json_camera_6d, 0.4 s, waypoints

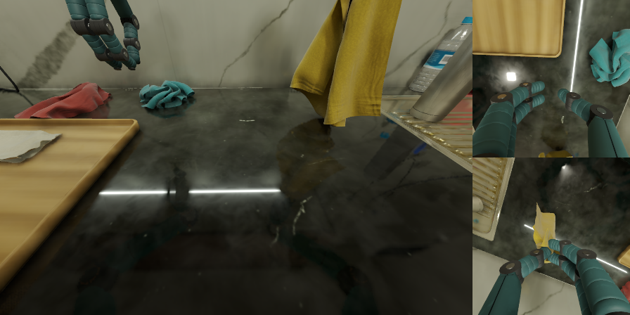R 172 -258 186, 1 74 68, -87 34 -36, 0, tips 0 -8 146, 12 3 146, -12 1 146. L -181 -168 261, 1 73 68, 1 -68 73, 20, tips 0 19 145, 12 -18 146, -12 -18 146. Base. Head 0 42. Camera 1051, 0 -74 -67
{"right": {"position": [0.172, -0.258, 0.186], "rotation": [0.499, 0.583, -0.641, -0.866, 0.343, -0.363], "gripper": 0.000, "thumb": [0.000, -0.008, 0.146], "index": [0.012, 0.003, 0.146], "middle": [-0.012, 0.001, 0.146]}, "left": {"position": [-0.181, -0.168, 0.261], "rotation": [-1.000, 0.002, 0.020, 0.013, -0.681, 0.732], "gripper": 0.020, "thumb": [0.000, 0.019, 0.145], "index": [0.012, -0.018, 0.146], "middle": [-0.012, -0.018, 0.146]}, "base": [0.000, 0.000, 0.000], "head": [-0.001, 0.734]}

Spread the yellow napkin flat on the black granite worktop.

{"right": {"position": [0.146, -0.237, 0.199], "rotation": [0.359, 0.626, -0.692, -0.933, 0.250, -0.258], "gripper": 0.000, "thumb": [0.000, 0.014, 0.134], "index": [0.012, -0.013, 0.139], "middle": [-0.012, -0.014, 0.138]}, "left": {"position": [-0.181, -0.168, 0.261], "rotation": [-1.000, 0.002, 0.020, 0.014, -0.681, 0.732], "gripper": 0.020, "thumb": [0.000, 0.019, 0.145], "index": [0.012, -0.018, 0.146], "middle": [-0.012, -0.018, 0.146]}, "base": [0.000, 0.000, 0.000], "head": [0.000, 0.734]}
